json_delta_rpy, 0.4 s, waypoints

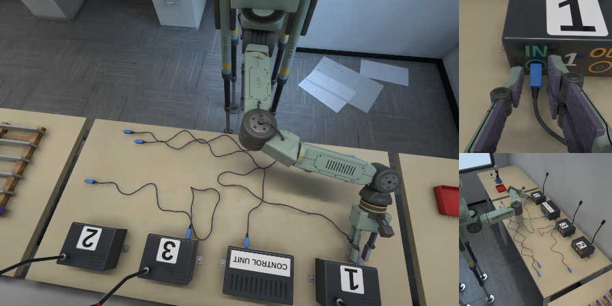R 865 373 800, 81 1 -59, 2 -100 0, 26. Base. Camera 867 -8 1495, -37 -7 -93, -13 99 -2

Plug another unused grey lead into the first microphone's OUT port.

{"arm": {"position": {"x": -43.9, "y": 2.7, "z": 54.5}, "rotation": {"roll": 0.2, "pitch": 0.2, "yaw": 13.9}}, "base": {"forward": 0.1, "left": 0.0, "turn_left": 0.0}}
